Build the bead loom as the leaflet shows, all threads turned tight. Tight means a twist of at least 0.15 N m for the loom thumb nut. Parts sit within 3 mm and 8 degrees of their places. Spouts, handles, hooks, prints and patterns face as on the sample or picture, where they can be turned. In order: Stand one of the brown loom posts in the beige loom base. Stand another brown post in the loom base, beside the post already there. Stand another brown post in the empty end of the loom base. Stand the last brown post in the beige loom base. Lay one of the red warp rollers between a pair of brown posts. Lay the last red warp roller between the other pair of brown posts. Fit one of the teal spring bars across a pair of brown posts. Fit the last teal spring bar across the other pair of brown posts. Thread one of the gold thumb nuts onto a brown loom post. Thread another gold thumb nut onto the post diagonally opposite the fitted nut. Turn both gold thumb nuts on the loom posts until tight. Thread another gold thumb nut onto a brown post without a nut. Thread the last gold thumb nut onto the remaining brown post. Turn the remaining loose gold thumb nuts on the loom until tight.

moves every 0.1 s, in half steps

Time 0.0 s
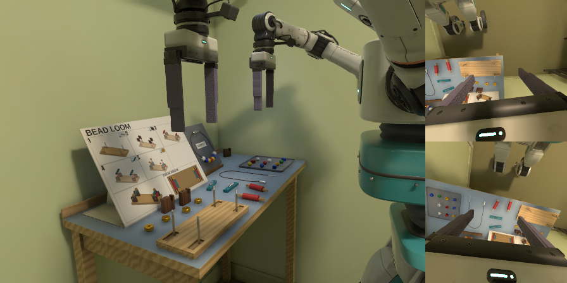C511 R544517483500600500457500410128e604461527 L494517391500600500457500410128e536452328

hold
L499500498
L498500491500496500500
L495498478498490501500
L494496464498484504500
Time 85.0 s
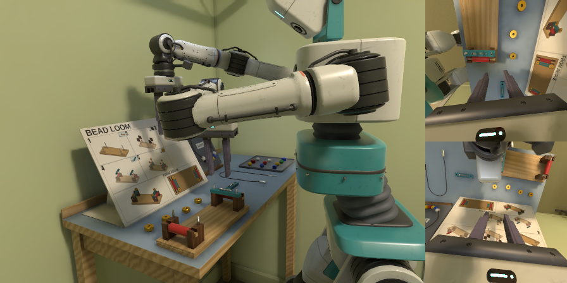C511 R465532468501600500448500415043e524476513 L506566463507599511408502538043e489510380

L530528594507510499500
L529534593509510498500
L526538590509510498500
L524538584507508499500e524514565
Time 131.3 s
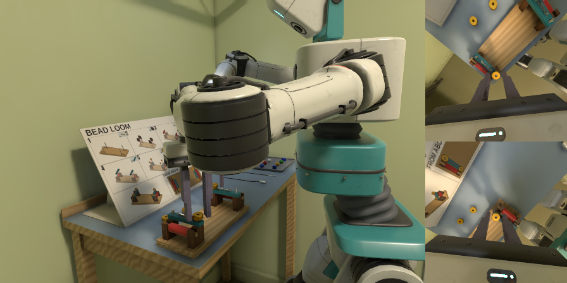C511 R501570447500600500600500498034e524477514 L492570396500600500593500536033e507509323

R500500500 L498500501
R500500500500492500500 L498498501500492500500
R500500500500454500500 L500498500500454500500e500494497
R500500500500412500500 L500500500500412500500
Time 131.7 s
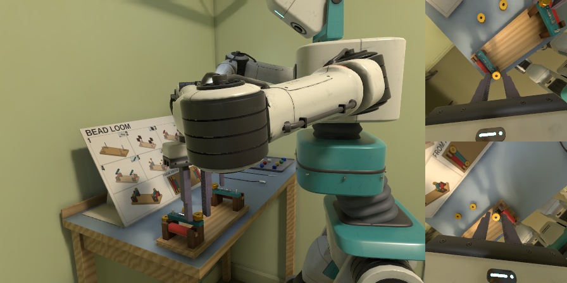C511 R501570447500600500598500522034e524478514 L492570396500600500582500557033e507509323

R500500500500394500500 L500500500500392500500
R500500500500390500500 L500500500500390500500
R500500500500390500500 L500500500500390500500
R499500498500390500500 L500500500500390500500
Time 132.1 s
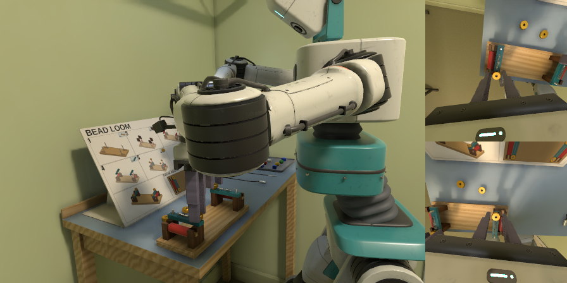C511 R501570447500600500559500581034e523482516 L492570396500600501524500597033e507510323

R500500500500390500500 L500500500500390500500e498498504
R500500500500388500500 L500500500500390500500
R500500500500388500500 L500500500500388500500
R500500500498390501500e500506503 L500500500500388500500
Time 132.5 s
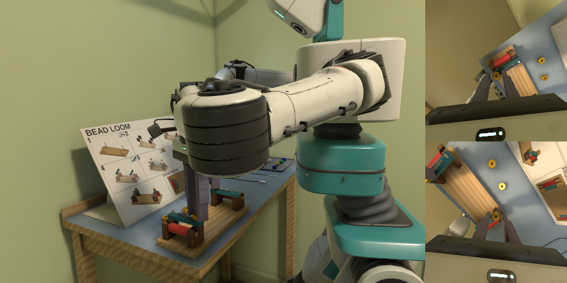C511 R501570447500600500479500598034e523485516 L492570396500600500444499583033e507510323

R500500500498390501500 L500500500500390500500
R500500500500390500500 L500498500500390500500
R500500500500390500500 L500500500500390500500
R500498500500390500500 L500500500502390499500e500496500
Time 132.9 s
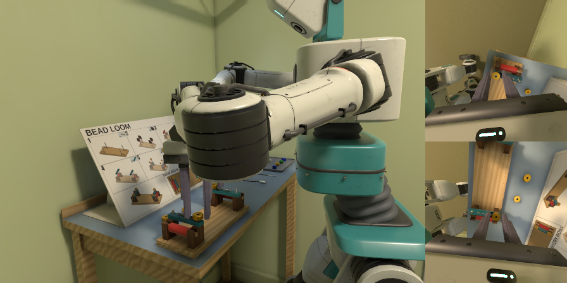C511 R501570447500600500409500541034e523487517 L492570396499600500400499504033e507511323

R500498500500390500500 L500500500502390499500
R500500500500390500500 L500498500499390498500
R500500500500390500500 L500500500499390498500
R500500500500388500500e500500500 L500500500500388500500
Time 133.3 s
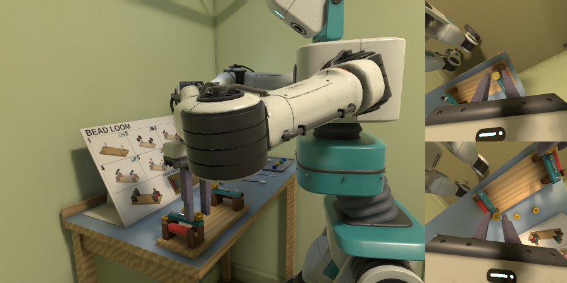C511 R501569447500600500408500461034e523489518 L492570397500600500430500429033e507512323

R500500500500388500500 L500500500500388500500
R500500500500390500500 L500500500500390500500
R500500500500390500500 L500500500500390500500
R500500500500390500500 L500498500500390500500e500500500
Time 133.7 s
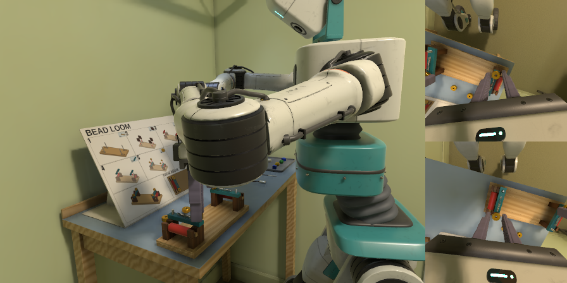C511 R501569447500600500468500405034e523490518 L492570396500600500506500400033e507513324

R500500500500390500500 L500500500502390499500
R500500500500390500500 L500500500502390499500
R500500500500390500500 L502500499500390500500
R500498500500398500500 L500500500500398500500e500498500
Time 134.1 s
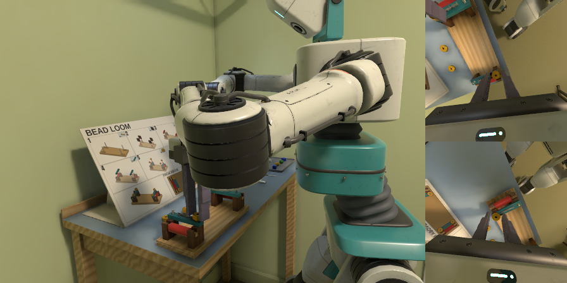C511 R501569447500600500547499412034e523492518 L492570396500600500577500437033e507514324

R500500500501436502500 L500500500500436500500
R500500500501476502500 L500500500500476500500
hold
hold
R500500500500502500466 L500500500500502500467
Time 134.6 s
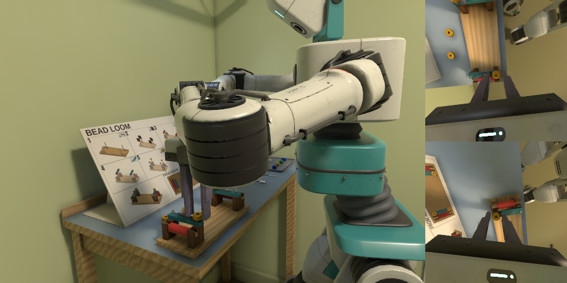C511 R501569447500600500564500423034e522492518 L492570396500600500588500453033e507513323

hold
L500500500500500500500
hold
hold
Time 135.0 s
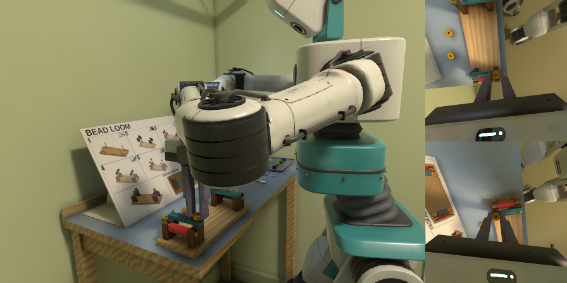C511 R501569447500600500563500422024e522492518 L492570396500600500588500452023e507513323

hold
R500500500500506500500 L500500500500508500500
R500500500500546500500 L500500500500546500500
R500502500500588500500 L500500500500588500500
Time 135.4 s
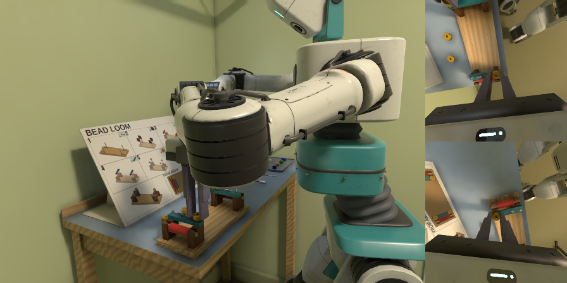C511 R501569447500600500558500419024e522492518 L492570396500600500585500447023e507513323

R500502500500606500500e500488497 L500500500500606500500
R500502500500610500500 L500500500500610500500
R500502500500610500500 L500500500500610500500
R500502500500610500500 L502500499500610500500
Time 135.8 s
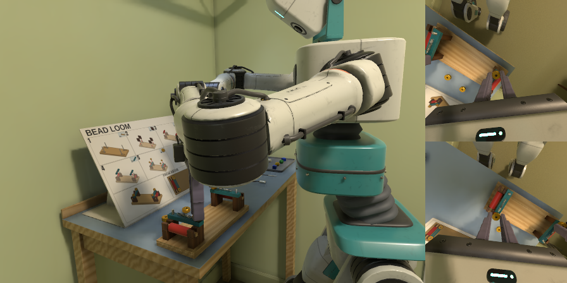C511 R501569447500600500483500401024e522490518 L492570397500600500522500402023e507513324

R500502500500612500500 L502500499500610500500e500490497
R500502500500612500500 L502500499500612500500
R501502502500610500500 L502500499500612500500
R501502502500610500500 L500500497500610500500
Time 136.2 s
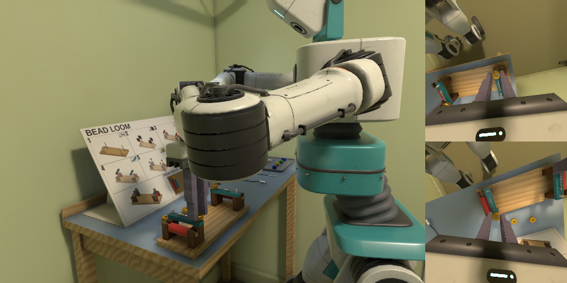C511 R501569447500600500410500455024e522489517 L492570397500600500434500425023e507512323

R501502502500610500500 L500500497500610500500
R501502502500610500500e502486499 L500500497500610500500
R501502502500612500500 L500500497500610500500
R501502502500612500500 L500500497498610501500
